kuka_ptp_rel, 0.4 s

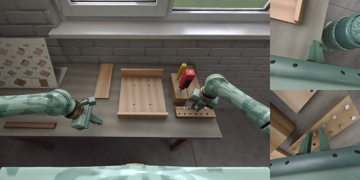R joints 31 45 -44 88 81 -98 -91, 430 -333 49, 0 0 -100, -50 -86 0, 20. L joints 66 59 -103 119 86 -47 -20, 325 162 115, -1 -49 -87, -100 0 1, 0. Torso joints 398. Base. Head 0 55. Camera 119 0 664, 57 0 -82, 0 -100 0

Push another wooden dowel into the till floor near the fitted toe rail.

R: PTP_REL {A1 -0.08, A2 -0.40, A3 -0.07, A4 -0.78, A5 -0.54, A6 0.60, A7 -0.59}
